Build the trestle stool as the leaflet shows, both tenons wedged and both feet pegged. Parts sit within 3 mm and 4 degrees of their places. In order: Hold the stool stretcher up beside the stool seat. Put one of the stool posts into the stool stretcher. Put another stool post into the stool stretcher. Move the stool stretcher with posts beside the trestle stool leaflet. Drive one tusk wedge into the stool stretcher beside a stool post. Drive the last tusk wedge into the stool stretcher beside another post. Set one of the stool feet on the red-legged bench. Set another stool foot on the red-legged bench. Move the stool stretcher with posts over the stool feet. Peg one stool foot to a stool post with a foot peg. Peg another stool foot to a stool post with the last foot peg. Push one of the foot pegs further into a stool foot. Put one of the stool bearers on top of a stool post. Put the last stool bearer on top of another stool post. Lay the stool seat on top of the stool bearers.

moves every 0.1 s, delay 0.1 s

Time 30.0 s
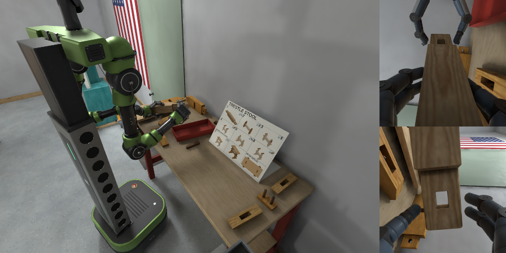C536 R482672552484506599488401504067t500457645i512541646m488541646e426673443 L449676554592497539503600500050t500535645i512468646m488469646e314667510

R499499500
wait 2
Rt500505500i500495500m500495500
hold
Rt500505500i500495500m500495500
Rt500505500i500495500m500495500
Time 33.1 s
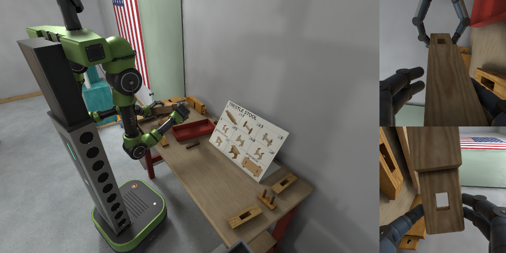C536 R482672553485506599487401504050t500467644i512533647m488534646e426673443 L449676554592497539503600499060t500542645i512464646m488465646e314667510

hold
Lt500496500
Lt500496500
R500499498501502502500 L500499500t500495500
R502499498501504502500 L500499503501499500500
R503499498501507502500 L501499506501498500500
R504500498501509502500 L501499508500497500500
R504500497502512502500 L501499510500496500500t500496500
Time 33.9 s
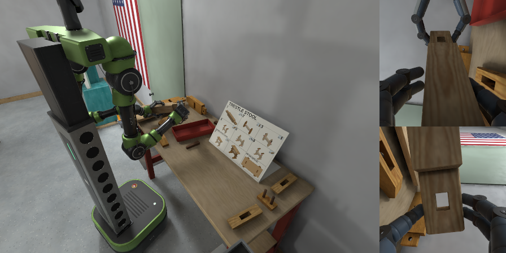C536 R483672553491506599488401504050t500467644i512533647m488534646e424672441 L450676556592497540503600500059t500540645i512464646m488465646e315667510

R504500496502513502500 L501499511500496500500
R504500495502514502500 L501498513500496500500
R504500494502515502500 L501498514500495500500
R503500494503516503500 L502498515500495500500
R503501494503517503500 L502499515500494500500t500495499
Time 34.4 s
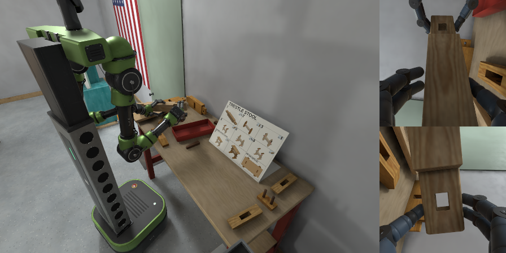C536 R485673551510503599490401504050t500467644i512533647m488534646e419671436 L451676561589497545503600500059t500540646i512464646m488465646e319668510

R501501493503517503500 L502499515500494500500
R500501493502517502500 L502499515501495500500
R499501492502517502500 L502499516501495500500t500496500
R498501493503517502500 L502499516500495500500
R497501493503517502500 L502499516500494500500
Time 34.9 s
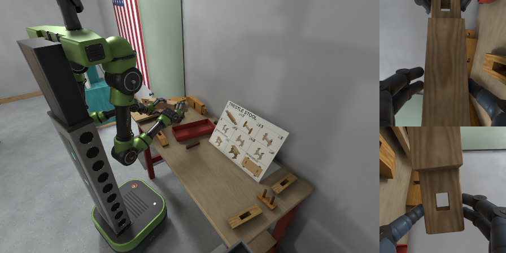C536 R486674549530501595493400504050t500467644i512533647m488534646e417670430 L452676567586497551503600500058t500539645i512464646m488465646e322669510

R495501493503517502500 L502499516500494500500
R494501493503516502500 L503498515500495500500
R493502493503515502500 L502498514500495500500
R493502494502514502500 L502499513500495500500
R493502494502514502500 L502499513
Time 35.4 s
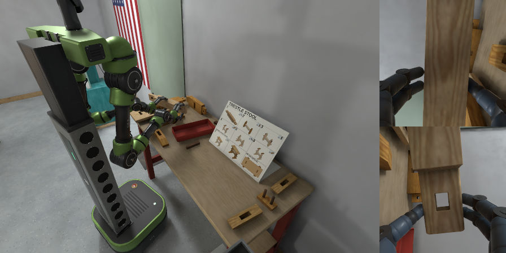C536 R485675546552499585496400502050t500467644i512533647m488534646e418668421 L454676574582497558503600500058t500539645i512464646m488465646e327671512

R493501494502513502500 L502499511501496501500
R493501495502511502500 L501499510
R494500496502508501500 L501498507500497500500
L500498504500498500500t500497500
hold
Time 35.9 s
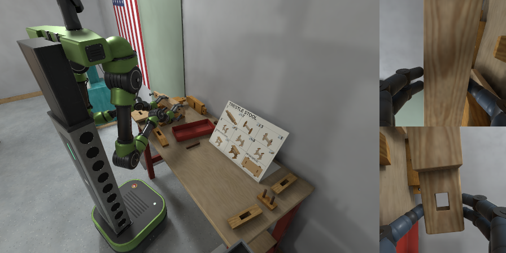C536 R483676545564499577498400501050t500467644i512533647m488534646e422668419 L455676578579497561503600501058t500539645i512464646m488465646e330671512

L499499500
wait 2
Lt500498500i500504501m500503501
Lt500499500m500504501
Lt500499500i500505501
Lt500499500i500505500m500505500
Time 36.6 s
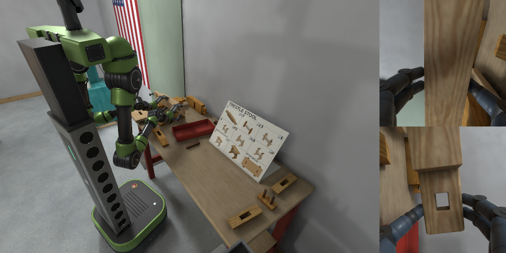C536 R483676545564499577497400501050t500467644i512533647m488534646e422668419 L455676578579498561503600501057t500541646i512466647m488467646e330671512

Lt500499500i500505500m500505500
Lt500500499i500505500m500505500
Lt500500499i500505500m500505500
Li500505500m500505500
Lt500499500i500501500m500505500
